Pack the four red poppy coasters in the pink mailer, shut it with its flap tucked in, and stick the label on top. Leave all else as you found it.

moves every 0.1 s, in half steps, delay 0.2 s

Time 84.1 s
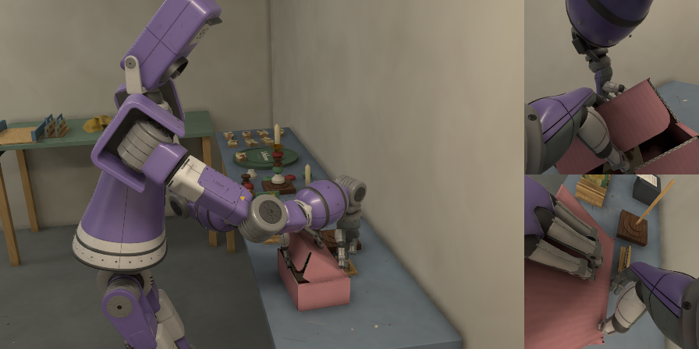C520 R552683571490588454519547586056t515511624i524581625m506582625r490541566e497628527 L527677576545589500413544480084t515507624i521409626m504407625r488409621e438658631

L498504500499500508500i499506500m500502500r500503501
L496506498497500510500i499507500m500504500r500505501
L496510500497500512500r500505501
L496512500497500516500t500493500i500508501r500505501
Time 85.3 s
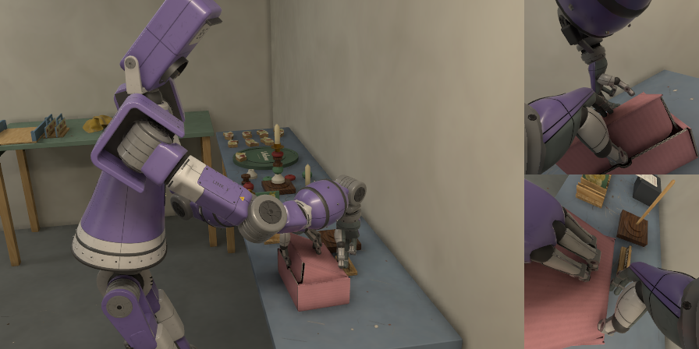C520 R551683571490588454519547586056t515511624i524582625m506582625r490541566e497628527 L525679576529596496406528479074t515497625i521409626m504407625r488409622e440658629

L492506499495500518500t500499500i500500501m500500501r500500501e512496499
L488506499496502522500t500500501i500499500m500499500r500499500
L488508499494502526500t500501500i500499500r500499500
L488508497494500528500t500501500
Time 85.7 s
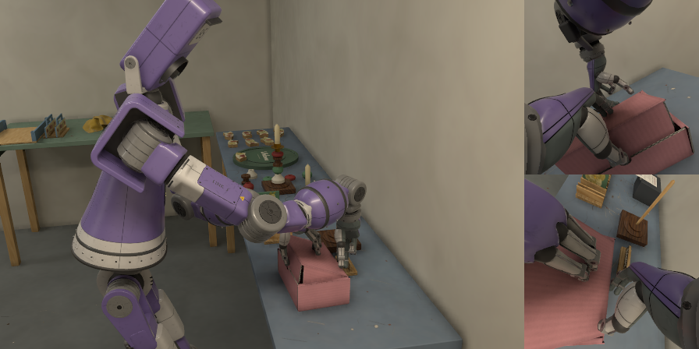C520 R551683571490588454519547586056t515511624i524582625m506582625r490541566e497628527 L524679576525597495405524479077t515499625i521408626m504406625r488409622e441657629

L490506497494500526500m500502500
L492506497496500522500
Ri499500500 L494508498497500518500m500504501
L496508500497500514500m500505501
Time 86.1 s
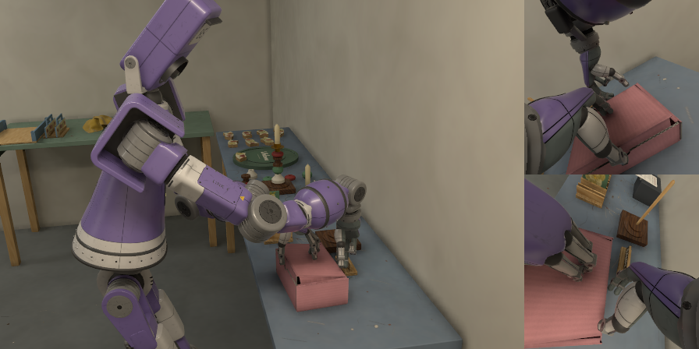C520 R551683571490588454519547586056t515511624i524582625m506582625r490541566e497628527 L521680575507599491402505479079t515499625i521407626m504402625r488407622e444656627

L498508500497500508500m500506501
L498508500498500506500m500506501
Lm500506501
hold
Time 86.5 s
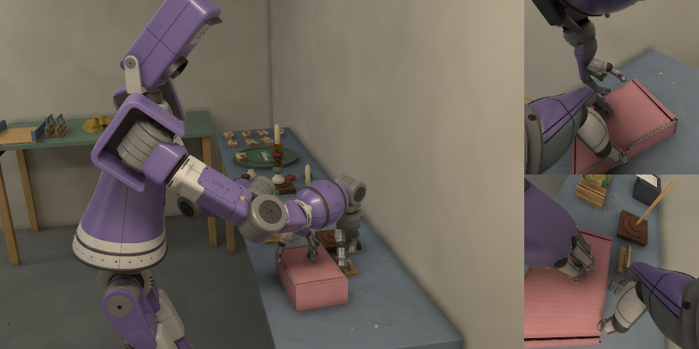C520 R552683571490588454519547586056t515511624i523582625m506582625r490541566e497628527 L520681575495599488402493479079t515499625i521407626m504403625r488407622e446656625

hold
R506484502500502500500 L498492500
R514468501500504500500 L498476500m499505500
R514460501500504500500 L502462500500500498500t500501500m500499500r500497500
R508460501 L500458500502500494500t500502500i500498500m500496500
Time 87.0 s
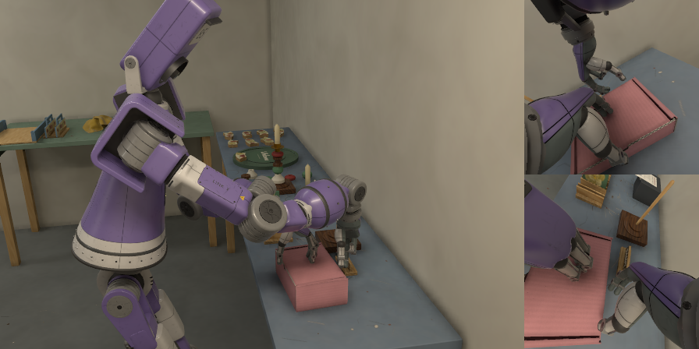C520 R552682571489588454519547586056t515511624i523582625m506582625r490541566e497627527 L519681575494599488403491479077t515499625i521407626m504407626r488407622e446656625

R510446501 L494448500503498484500t500503500m500495500r500497500
R516428503 L490436501504500470500i500498500
R530408506500500502500 L488428501505500460500m500499500e492504523
R543400507 L490430501507500455500r500499499e494502525
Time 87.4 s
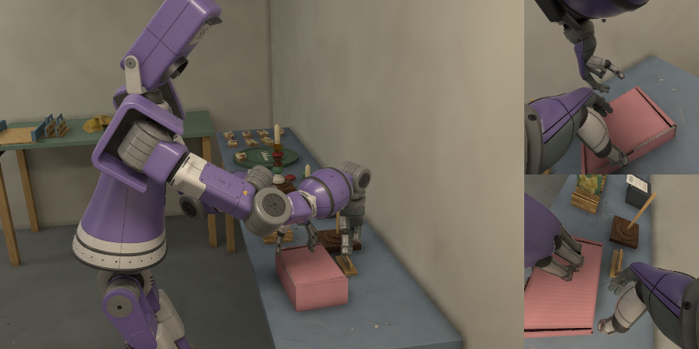C520 R555672571489588454521547586056t515511624i523582625m506582625r490541566e500623528 L519671575500599489402498479081t515501625i521405626m504405626r488404622e447655624

R551394506 L498442498505500462500t500501499i500499499e497500516
R547400507 L504460496504500474500e503498508
R534426506 L502480498503500488500
R522450504500502498500
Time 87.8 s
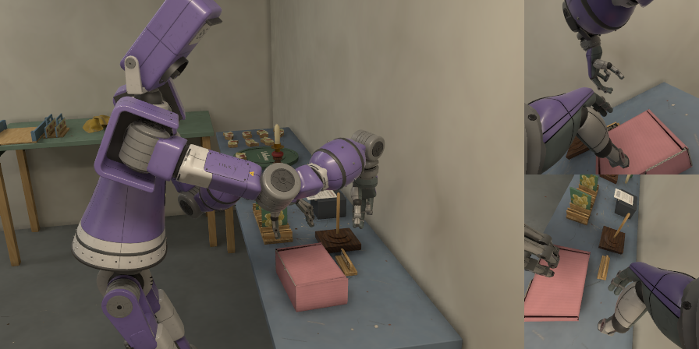C520 R563650573488588454520547586056t515511624i523582625m506582625r490541566e507608534 L519656575530595493406528479083t515502625i521404626m504404625r488403621e446656629

R512478501 L500500500500500500500
R504492500 L502500500
hold
hold
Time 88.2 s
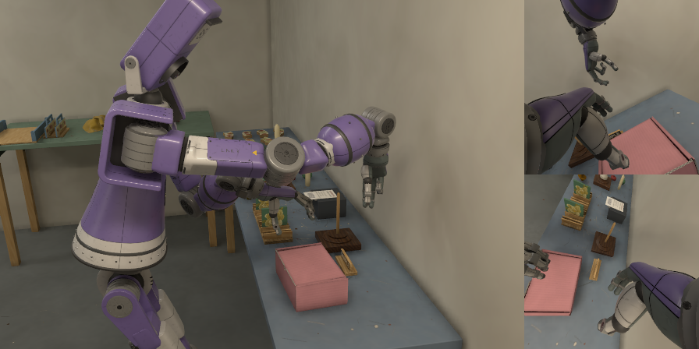C520 R569638574488588454521547586056t515511624i523582625m506582625r490541566e510597540 L519653575536593495408534480084t515503624i521403625m504404626r488403621e446656629

hold
B498503500
B496508500
B493514500
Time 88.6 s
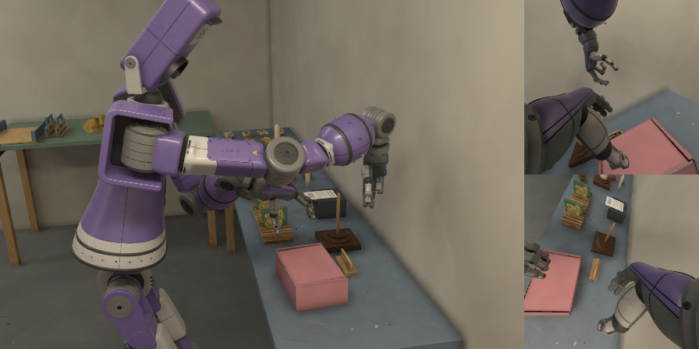C520 R569638573488588454521547585056t515511624i523582625m506582625r490541566e510597539 L519653575536593494408534480084t515503624i521403625m504404626r488403621e446656629

B490519500
B488524500
B486528500
R500500502 B484531501
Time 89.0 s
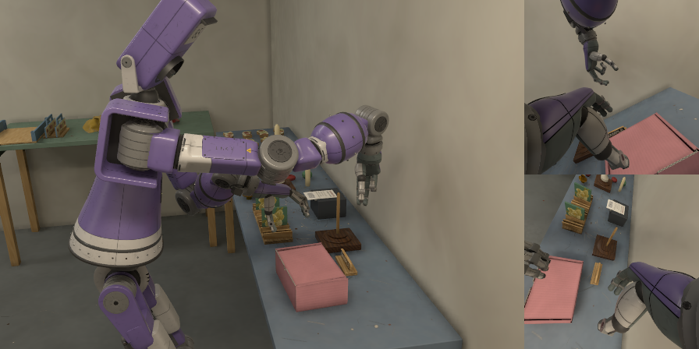C520 R564638579488588454522547586056t515511624i523582625m506582625r490541566e506597544 L515653581536593495408534480084t515503624i521403625m504404626r488403621e443656634

B483533501
B482535500
B482536500
B482535500
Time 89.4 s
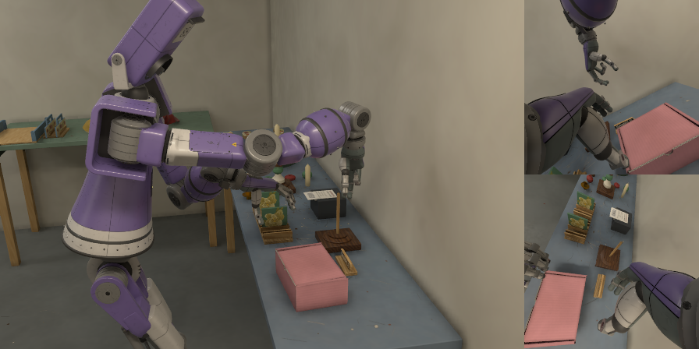C520 R555638593488588454521547586056t515511624i523582625m506582625r490541566e497597557 L506653594536593495408534479084t515503624i521403625m504404626r488403621e434656646

B483533500
B484531500
B485529501
B487524501
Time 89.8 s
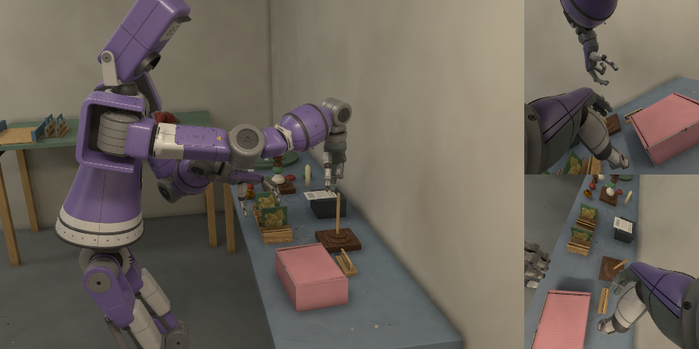C520 R545638607488588454521547585056t515511624i523582625m506582625r490541566e487597571 L496653608536593494408534479084t515503624i521403625m504404626r488403621e424656660

B490519500
B493514500
B496509500
hold
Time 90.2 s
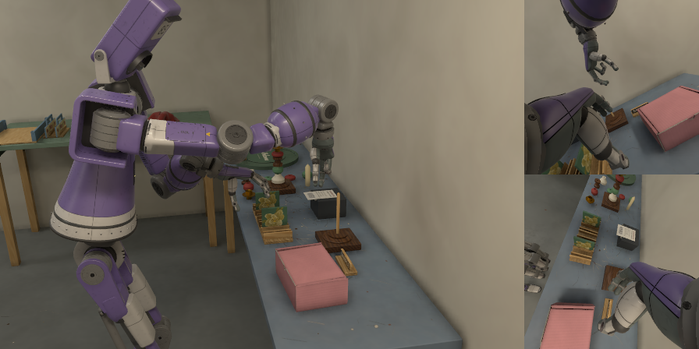C520 R538638616488588454521547585056t515511624i523582625m506582625r490541566e480597581 L489653617536593494408534479084t515503624i521403625m504404626r488403621e416656670

hold
hold
hold
hold
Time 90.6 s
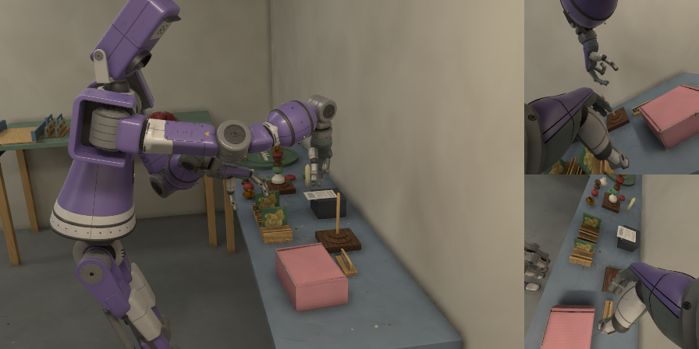C520 R538638617488588454521547586056t515511624i523582625m506582625r490541566e479597583 L488653619536593495408534479084t515503624i521403625m504404626r488403621e415656673

hold
hold
hold
R500508500 L500506500
R500526500500500502500e508534497 L498522500500500502500e500518498
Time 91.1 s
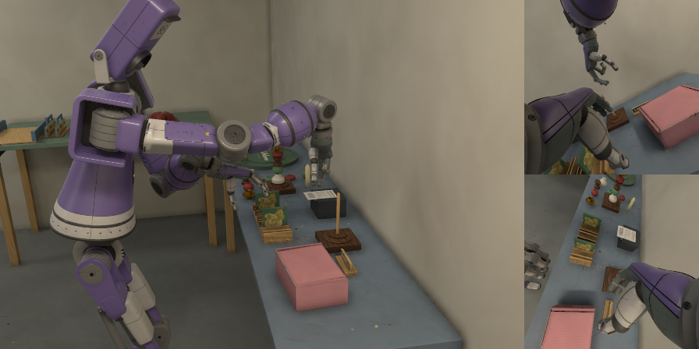C520 R538638617488588454521547586056t515511624i523582625m506582625r490541566e479597583 L488653619536593495408534479084t515503624i521403625m504404626r488403621e415656672

R500546500500500504500e516568493 L498540500500500504500e502540496
R498558500498500504500e519588489 L498550500e502556494
R500550500e517584487 L500550500500500500500e500556496
R500544500e515574489 L500546498e500552496
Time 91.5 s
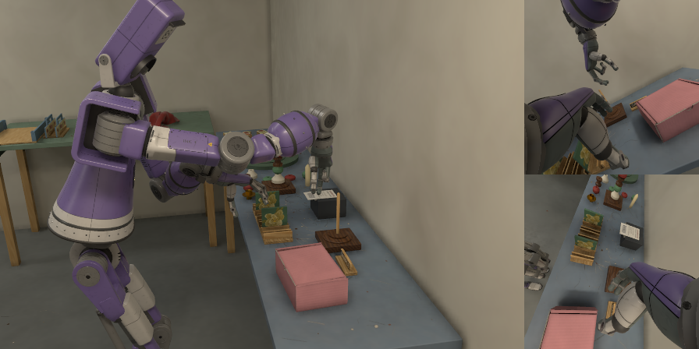C520 R537647617486588454520548586056t515511624i523582625m506582625r490541566e480604582 L488661619534594495407532479084t515503624i521403625m504404626r488403621e414660672

R500536500e514564493 L500538500e504550496
R500534500e514562495 L500536500e506550496
R500534500e512560495 L500536500500500498500e504550496
R500532500e512556495 L502534500e504548494
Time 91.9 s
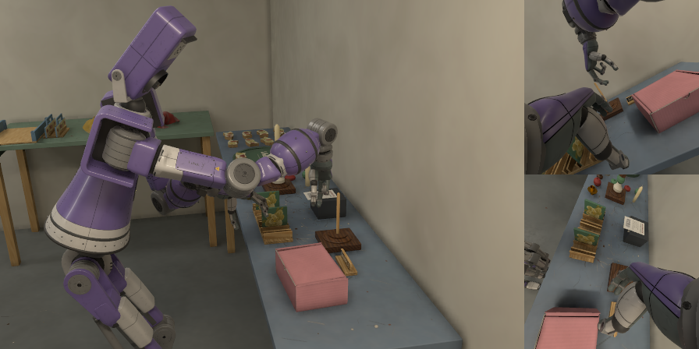C520 R537657617486588454520548585056t515511624i523582625m506582625r490541566e483621580 L487671619533594495407532479084t515503624i521403625m504404626r488403621e415672671

R500534500500500498500e510554497 L502534500e504546494
R502532500e508552497 L502534500500500498500e506544496
R502530500e508550499 L502532500e506546496
R502522500e510546499 L502526500e509544491
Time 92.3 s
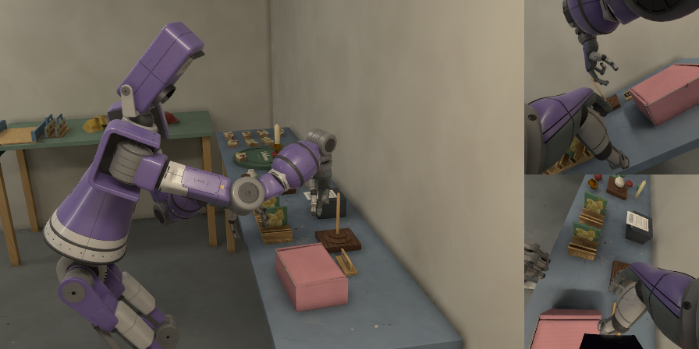C520 R537664617487588454521548585056t515511624i523582625m506582625r490541566e486634579 L488679618534594494408533479084t515503624i521403625m504404626r488403621e415682670

R500512500500500498500e506530502 L502514500500500498500e507532491
R500500500 Le504512498
hold
hold
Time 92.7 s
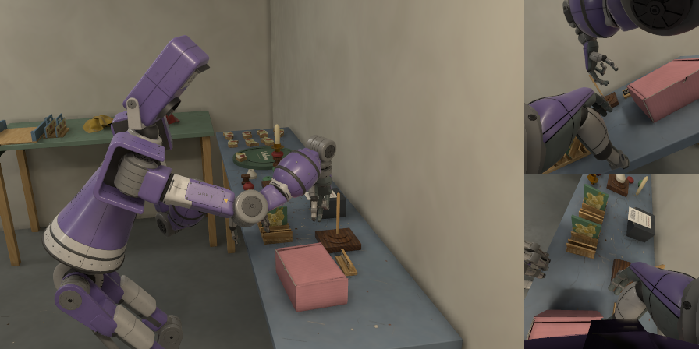C520 R538668617488588454521548585056t515511624i523582625m506582625r490541566e487644579 L488683619536593494408534479084t515503624i521403625m504404626r488403621e417691669

hold
hold
hold
Lt500502500i500498500m501498500r500506500
Lt500505500i501494500m501495500r500531494
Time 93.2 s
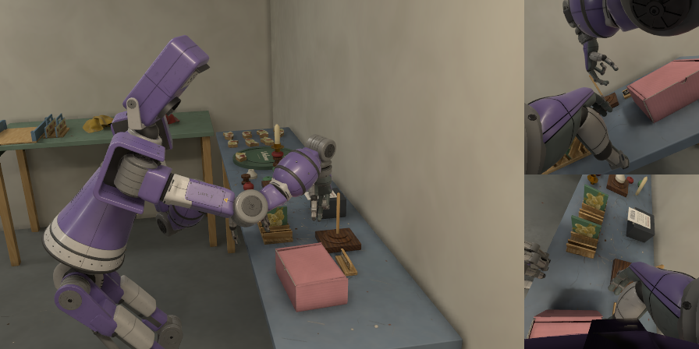C520 R538668617488588454521548585056t515511624i523582625m506582625r490541566e487643579 L488683618536593494408534479084t515503624i521403625m504404626r488403621e417691669

Lt500508500i502492500m502492500r501552472
Lt500507499i502494499m502492500r502547455
Lr501524453
Lr501506476
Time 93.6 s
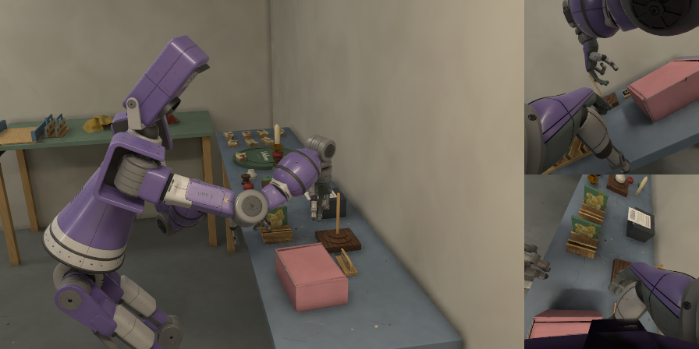C520 R538668617488588454521548585056t515511624i523582625m506582625r490541566e487644579 L488683618536593494408534479096t515509624i523395625m505397626r489447604e417691669

Lr501501492
Lr501500496
R502500500502500500500t500505500i500495500m500495500 L506498506502500502500t500495502i501502500m500505500
R506502498 L521494517502502504500t500490502i501508500m500510500
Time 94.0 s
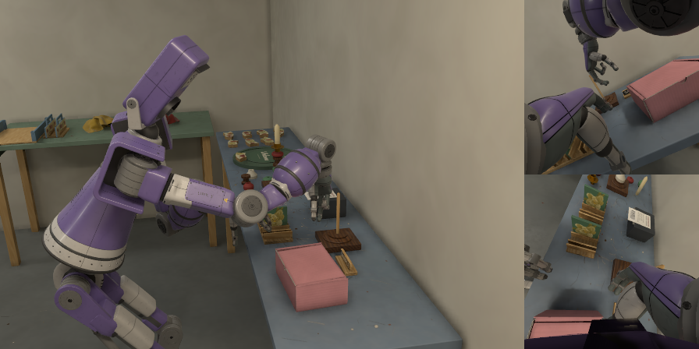C520 R538668617488588454521548585056t515511624i523582625m506582625r490541566e487644579 L488683618536593494408534479096t515512623i523398626m506394626r490460570e417691669

R510506495504500498500t500505500i500495500m500495500e501498486 L543486535502504506500t500489501i500508499m500511499
R515510491506500496500t500504500i500495500m500496500e500498476 L564476558505510508500t500488500m500511500
R521514484508502493500t500501500i501500500m500499500e502498472 L578470577507514508500t500490500i500507499m500512500
R525514478510502493500t500506499i500498500m500497499r500500499e500498466 L576466589504516506500t500489500i500511500m500512500e561470572
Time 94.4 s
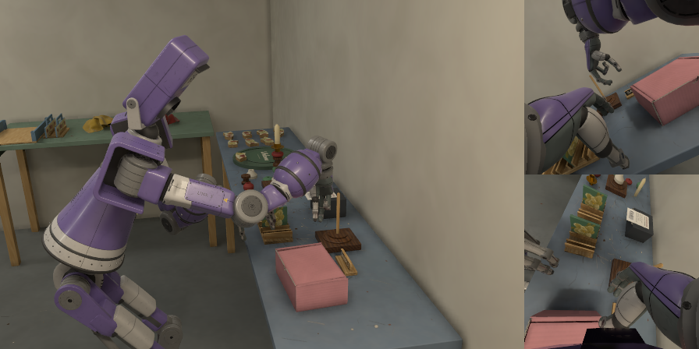C520 R539668617489589455522546586047t515516625i523578625m506578625r490541566e488643578 L493681622533594495407532481083t515503625i524407626m506403625r490460566e421690670

R526514470510502495500t499500500i500501500m500499500r501500500e499500464 L571466595500520504500t500489500i500513500m500512500e548466587
R525512462510502495500t500505499i500497500m500497499r500500499 L563468600498522500500t500490500i500512500m500512500e522470589
R523510456510502495500t500499500i500499500m500500501r500500501 L555472604496522494500t500490500i500512500m500512500e500472590
R519506453510502497500t500503500m500499500r500499500 L548476609493524490500t500491500i500511500m500511500e483474593
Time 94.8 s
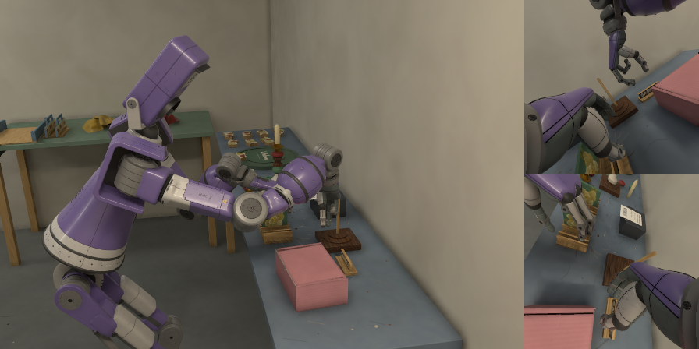C520 R545672611493592462525538589041t515519624i524576625m506575625r490541566e488643571 L511674644528596493404527497053t515488625i523420625m506420625r490460566e434684685

R512502449506500502500t500498500m500501500 L544484613493526486500t500490500i500505500m500505500
R508498447504502502500 L542492613493524480500t500500499m500501500
R506496445504502502500t500498500 L538500614492524476500t501496499i500504499m500504499r500500499
R504494444504502504500r500501500 L532510618492522472500t500497500i500502500m500502500r499500500
